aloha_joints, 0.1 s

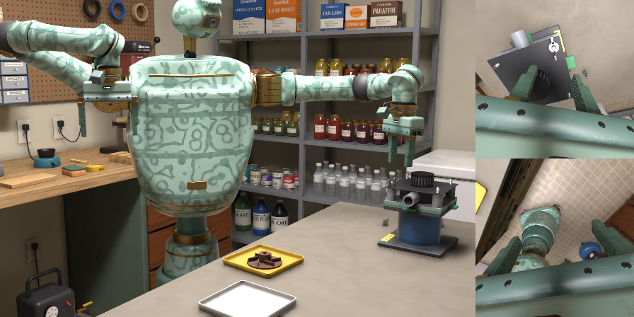R joints 145 54 -123 124 -93 101 -151, 362 -242 332, 0 0 -100, 0 -100 0, 110. L joints 98 82 -87 94 -128 117 -108, 410 516 235, -1 -1 -100, -98 -17 1, 54. Torso joints 373. Base. Camera 1687 -214 493, -96 21 -18, 22 98 0
[1.704, 1.438, -1.519, 1.635, -2.233, 2.048, -1.884, 0.49, 2.537, 0.940, -2.142, 2.165, -1.621, 1.759, -2.633, 1.00, 0.373, 0.000, 0.000, 0.000]

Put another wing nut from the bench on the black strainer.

[1.705, 1.499, -1.484, 1.566, -2.276, 2.112, -1.631, 0.49, 2.536, 0.940, -2.142, 2.164, -1.621, 1.759, -2.634, 1.00, 0.373, 0.000, 0.000, 0.000]
